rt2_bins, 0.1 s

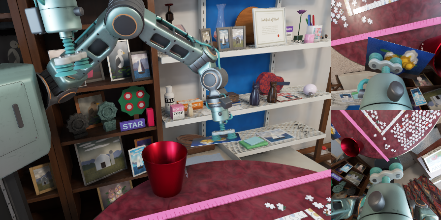R 454 7 445, 3 5 -100, 29 -96 -4, 40. L 599 405 159, 22 -14 -96, -93 -32 -17, 0. Camera 761 -249 504, -46 82 -34, 88 47 -6

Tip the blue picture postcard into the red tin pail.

0 128 128 128 128 128 128 0 124 122 137 127 119 116 255
